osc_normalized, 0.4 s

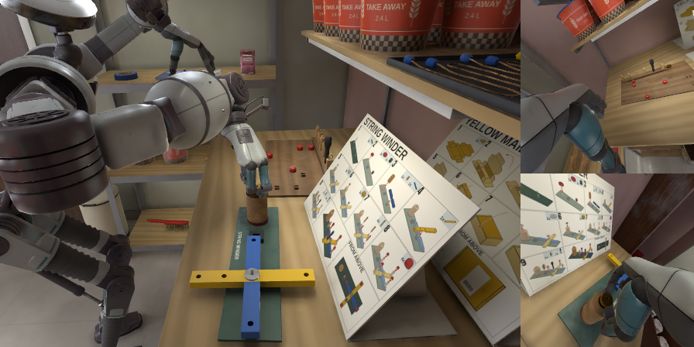R 518 -512 999, 1 0 -100, -9 -100 0, 14, tips 20 34 133, 31 81 135, 9 55 88. L 508 15 1203, 0 0 -100, -100 0 0, 119, tips 21 14 152, 30 -130 154, 6 -130 154. Camera 270 -1134 1406, 35 81 -47, 91 -41 -2

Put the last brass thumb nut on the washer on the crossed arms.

[0.001, 0.001, 0.000, 0.000, 0.000, 0.000, 0.73, 0.072, -0.018, 0.001, -0.070, 0.032, 0.000, 0.000, -0.006, 0.030, 0.000, 0.001, 0.000, 0.000, 0.000, 0.000, -1.00, 0.000, 0.000, 0.000, 0.000, 0.000, 0.000, 0.000, 0.000, 0.000]
